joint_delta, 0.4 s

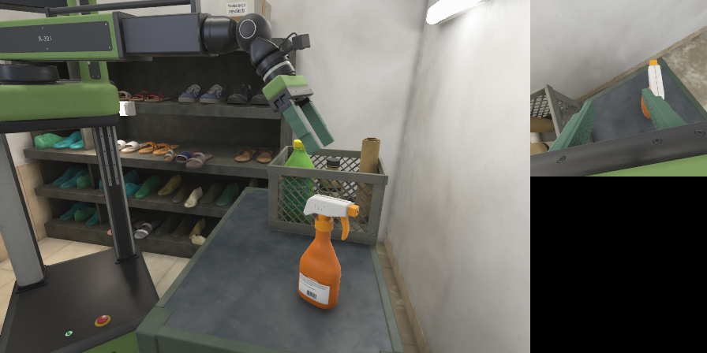R joints -38 172 -8 -53 14, 735 497 303, 54 28 -79, 45 -89 -1, 70. Torso joints 658. Camera 1139 105 425, -79 51 -33, 54 84 1

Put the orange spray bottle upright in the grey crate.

R541517464500550500
